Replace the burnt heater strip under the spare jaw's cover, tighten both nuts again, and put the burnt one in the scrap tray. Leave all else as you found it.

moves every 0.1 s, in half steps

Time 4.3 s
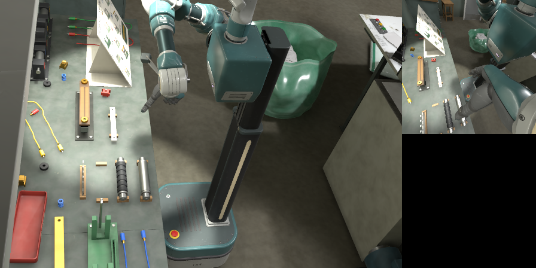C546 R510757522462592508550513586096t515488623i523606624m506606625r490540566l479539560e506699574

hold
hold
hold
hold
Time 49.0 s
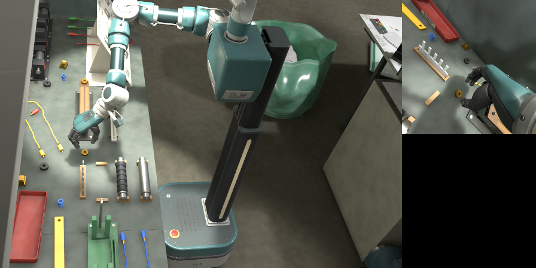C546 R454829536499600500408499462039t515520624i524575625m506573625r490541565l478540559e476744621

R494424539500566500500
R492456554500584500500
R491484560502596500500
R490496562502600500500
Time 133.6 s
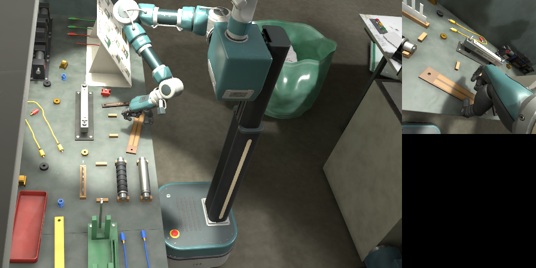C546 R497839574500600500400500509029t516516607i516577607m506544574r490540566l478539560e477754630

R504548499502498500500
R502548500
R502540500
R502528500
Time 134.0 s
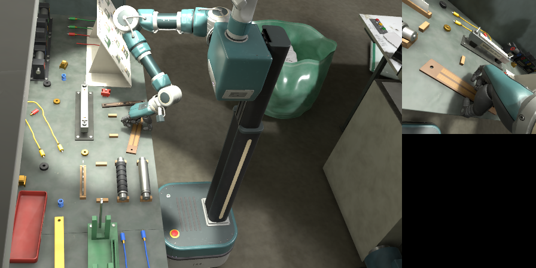C546 R497847574500600501400500508029t516516607i516577607m506544574r490540566l478539560e478760628

R504522499
R502518500
R502512498
hold
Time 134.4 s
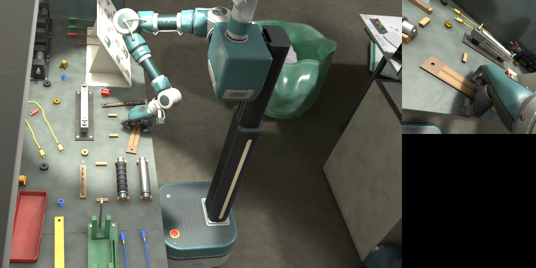C546 R498851574500600500400500508029t515516607i516577607m506544574r490540566l478539560e478763628

R502502500
R502502500500500500500
hold
hold
Rt501506499i500495500
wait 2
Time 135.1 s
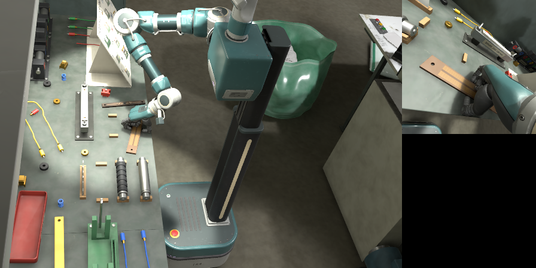C546 R498851574500600500400500508025t516519606i516575607m506544574r490540566l478539560e478763628

Ri501495500
Rt500498501
Rt500498500i500499500
Rt500502499i500499499m500500497r500500497l501500498
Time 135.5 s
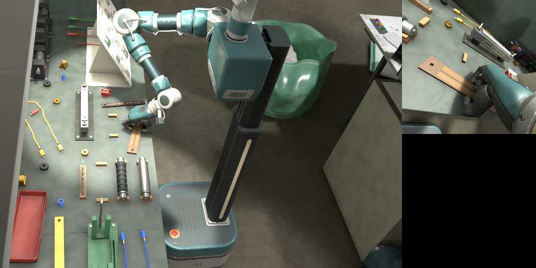C546 R498851574500600500400500508022t516520606i517571607m506544574r490540566l478539560e478763628

hold
R502496500t500505499i500497500m500500497r500500497l501500497
R502488498i500496500m500500497r500500497l501500497
R500480498m500500497r500500497
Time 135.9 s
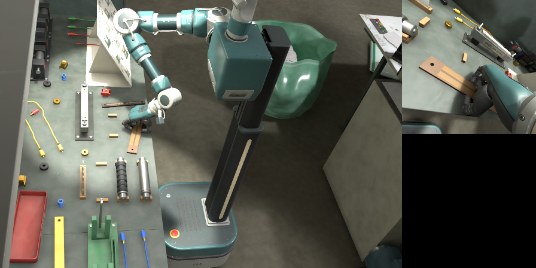C546 R498851575500600500400500508021t516522606i517572607m506544571r490540563l479539557e478762628

R500476498m500500497r500500497l500500498
R502468500i501496499m500500497r500500497l500500498
R502456498m500500497r500501498l500501498
R502438498
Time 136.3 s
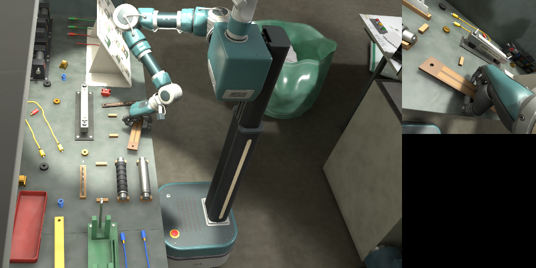C546 R498844575500600500400500508020t516522606i517571608m506544566r490540559l479539554e478758629

R500418498m500501498r500501499l500501499
R486410502500498500500
R461414508500494500500
R430438515500490500500t501503499r499501499l500501499
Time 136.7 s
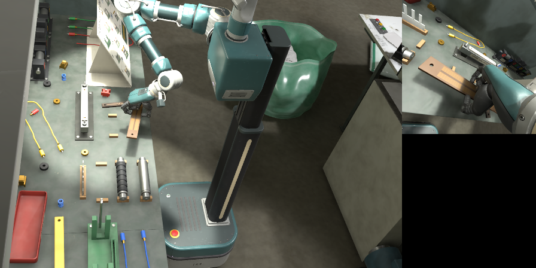C546 R494827575500600500400500506021t516522606i517571608m506545565r490541558l479540553e477745635

R408468521500488500500
R395492525500488500500
R393500525500486500500
R393500525500486500500
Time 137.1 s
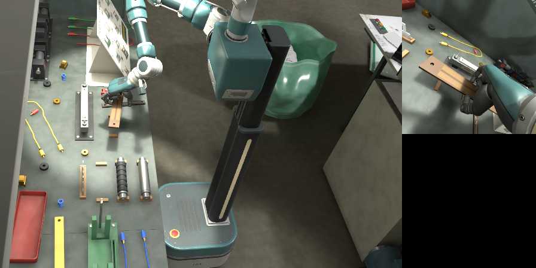C546 R473824580501600500400501497021t517522606i517571608m506545565r490542557l478541552e482735651

R394498523500486502500e525496553
R396498523500486502500e522510549
R402502522500486500500
R422508519500490500500
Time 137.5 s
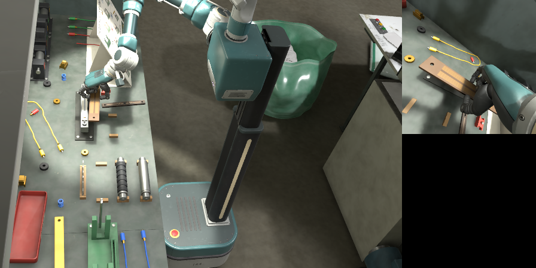C546 R454823584500600500401500488021t517522606i517571608m506545565r490542557l478541552e486735660

R449520512500494502500
R477520506
R494512501
hold
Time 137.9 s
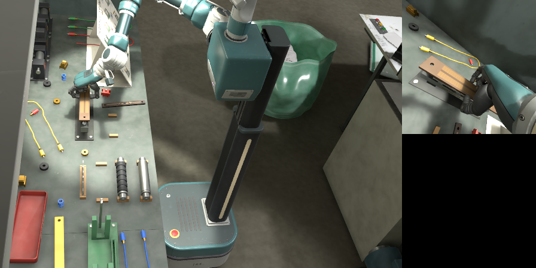C546 R444827587500600500401500484021t517522606i517571608m506545565r490542557l478541552e486737661

hold
hold
R502498498500498500500
hold
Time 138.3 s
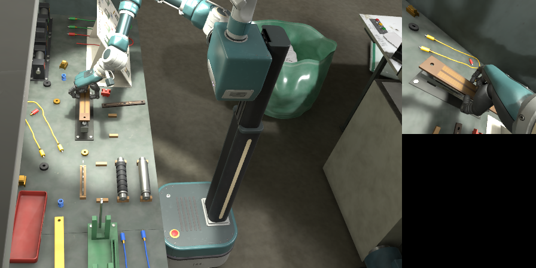C546 R445827586500600500401500484021t517522606i517571608m506545565r490542557l478541552e486737661

R502498500500500500500
hold
hold
hold
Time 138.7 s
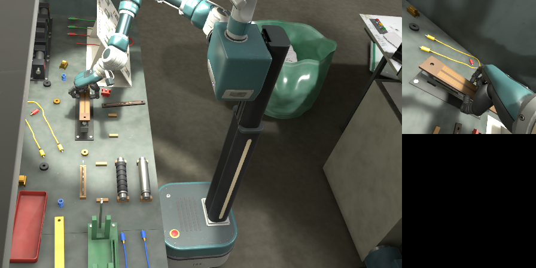C546 R444827587500600500401500484021t517522606i517571608m506545565r490542557l478541552e486737661

R502502500
R500508500
R500510500500500502500
R502510498
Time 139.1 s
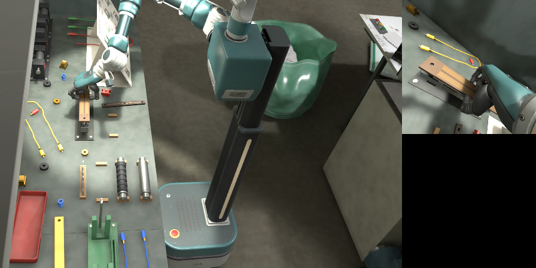C546 R444829587500600500401500484021t517522606i517571608m506545565r490542557l478541552e486738661

R502510498
R502514498
R502518500
R504518499
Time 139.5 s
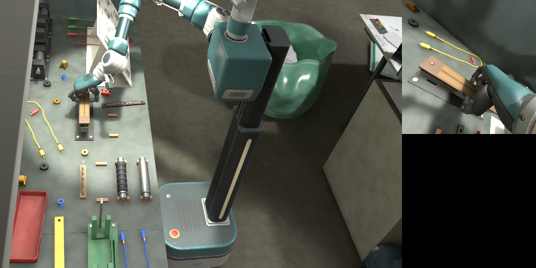C546 R444832587499600500401500484021t517522606i517571608m506545565r490542557l478541552e485740660

R504512497
hold
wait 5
Rt500502500i500498500
Rt500500499i500499500
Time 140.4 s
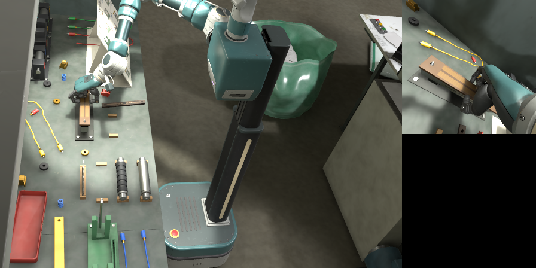C546 R444833587499600500401499484021t517522606i517571608m506545565r490542557l478541552e485741660

R502498500t500499500i500501500e503506508
Rt500498500i500502500e503510506
Rt500497500i500502499
Rt499497500i499503500
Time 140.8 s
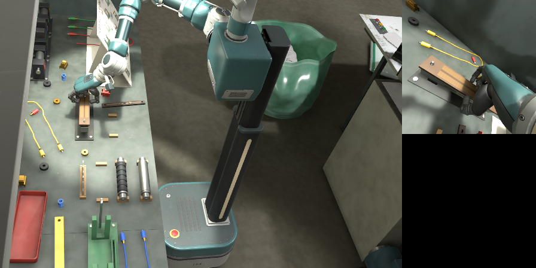C546 R444833587499600500401499484024t517520606i517573608m506545565r490542557l478541552e485742660

R502498498t499494502i499506501m500499504r500500502l500499502
Rm500500506r500500504
Rt499497501m500500506r500499503l501497504
Rm500500505r500500502l501498503
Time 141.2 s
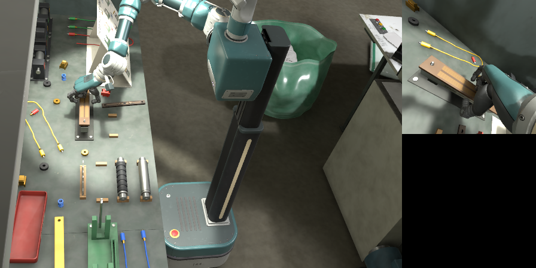C546 R444833587499600500401499484032t516514608i516579609m506544570r490541561l478540555e485742660

R502492500m500499504r500500502l501499503
R502480500r500500502e506498511
R502470500r500500502l500500502e509498517
R502470498r500500502l500500502e506490511
